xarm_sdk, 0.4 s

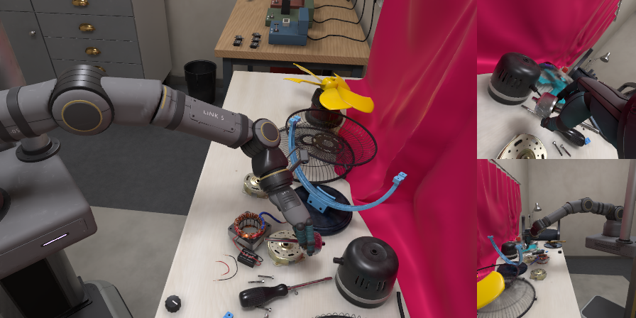R 447 485 88, 31 10 -95, 89 -39 25, 24, tips 12 12 104, 12 61 105, 5 38 52. Camera 714 119 642, -62 48 -63, 61 79 0
arm.set_servo_cartesian([446.9, 484.7, 88.1, 165.2, -11.8, 69.4])
arm.set_gripper_position(257)
arm.move_thumb(12.3, 12.3, 104.5)
arm.move_index(11.9, 60.8, 105.2)
arm.move_middle(5.4, 37.8, 52.5)

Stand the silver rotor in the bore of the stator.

arm.set_servo_cartesian([423.4, 479.8, 108.8, 157.7, 1.7, 84.1])
arm.set_gripper_position(93)
arm.move_thumb(14.7, 41.1, 96.7)
arm.move_index(16.3, 33.7, 95.4)
arm.move_middle(5.4, 37.8, 52.4)
